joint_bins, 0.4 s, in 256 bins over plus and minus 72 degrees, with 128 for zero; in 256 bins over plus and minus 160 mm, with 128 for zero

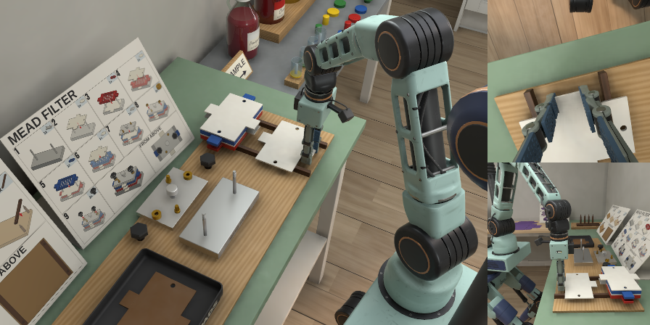R joints 19 22 -12 113 6 47 -45, 413 -209 839, 0 1 -100, -19 98 1, 34. Torso joints 239. Base. Camera -52 665 1824, 42 -54 -73, -79 -62 1

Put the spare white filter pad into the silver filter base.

128 126 128 127 127 131 129 1 128 128 128 128
